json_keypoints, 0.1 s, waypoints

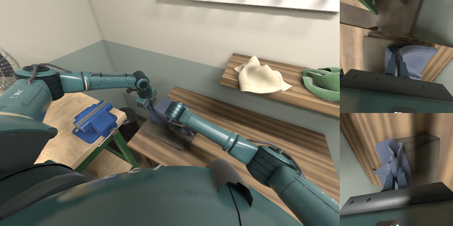R 485 97 880, 46 -7 -88, -87 14 -47, 9. L 524 295 882, 17 -3 -98, 97 -14 17, 7. Base. Head 20 49. Camera 103 27 1398, 62 23 -75, 34 -94 0
{"right": {"points": [429.6, 104.7, 986.4, 497.8, 94.9, 887.1, 472.6, 98.8, 873.6]}, "left": {"points": [503.8, 298.6, 1000.6, 537.6, 293.2, 884.8, 511.0, 297.0, 880.1]}, "base": [0.0, 0.0, 0.000], "head": [0.351, 0.851]}

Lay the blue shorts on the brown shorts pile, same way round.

{"right": {"points": [417.9, 105.7, 976.9, 485.4, 95.5, 877.4, 463.9, 98.8, 865.6]}, "left": {"points": [491.8, 299.6, 991.6, 524.1, 294.2, 875.6, 501.3, 297.5, 871.4]}, "base": [-0.1, 0.0, 0.001], "head": [0.349, 0.851]}
